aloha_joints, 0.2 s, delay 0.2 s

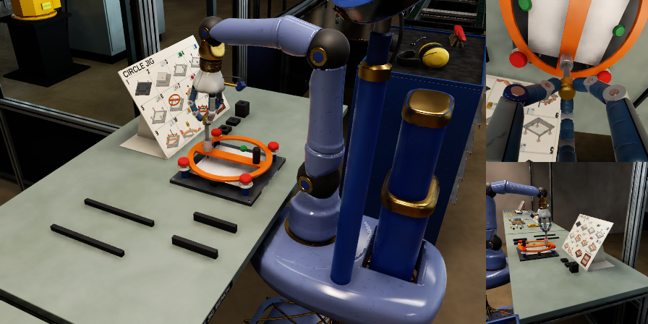R joints 23 -5 13 103 4 76 -84, 416 -41 165, 10 4 -99, 28 96 6, 18, tips 0 -17 146, 15 8 147, -14 8 146. Torso joints 376. Base. Camera -182 974 747, 36 -77 -53, -90 -43 0
[0.396, -0.084, 0.227, 1.796, 0.074, 1.335, -1.468, 0.13, 0.000, -0.017, 0.146, 0.015, 0.008, 0.147, -0.014, 0.008, 0.146, 0.376, 0.000, 0.000, 0.000]

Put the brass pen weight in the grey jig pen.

[0.396, -0.083, 0.227, 1.803, 0.074, 1.327, -1.468, 0.13, 0.000, -0.018, 0.146, 0.016, 0.008, 0.147, -0.015, 0.008, 0.146, 0.376, 0.000, 0.000, 0.000]
